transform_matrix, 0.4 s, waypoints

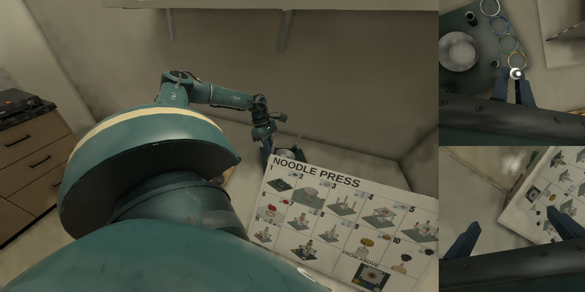R 407 -90 361, 0 0 -100, 0 100 0, 110. L 451 435 130, 19 -46 -87, -92 -39 1, 12. Base. Head 66 42. Camera 63 77 589, 30 69 -66, 92 -40 0
right matrix: -1.000 0.001 0.002 0.407 0.001 1.000 0.000 -0.090 -0.002 0.000 -1.000 0.361; gripper: 0.110
left matrix: 0.345 -0.920 0.187 0.451 -0.794 -0.392 -0.464 0.435 0.500 0.012 -0.866 0.130; gripper: 0.012
base: 0.000 0.000 0.000
head: 1.159 0.726

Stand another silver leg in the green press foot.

right matrix: -1.000 0.001 0.000 0.407 0.001 1.000 0.000 -0.091 0.000 0.000 -1.000 0.361
left matrix: 0.566 -0.758 0.322 0.579 -0.656 -0.652 -0.381 0.381 0.499 0.004 -0.867 0.124; gripper: 0.000
